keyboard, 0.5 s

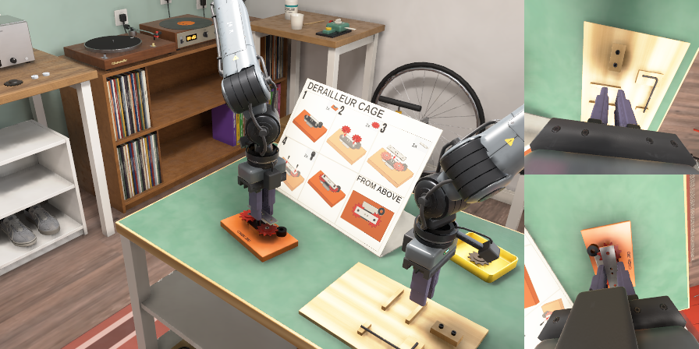R 2 619 948, 0 100 0, -81 0 -59, 21. L 288 626 691, 0 100 1, -70 0 -72, 16. Base. Camera 1539, 0 49 87, 100 0 0

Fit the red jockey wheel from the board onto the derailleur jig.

R> x21 L> d26 f7 s23
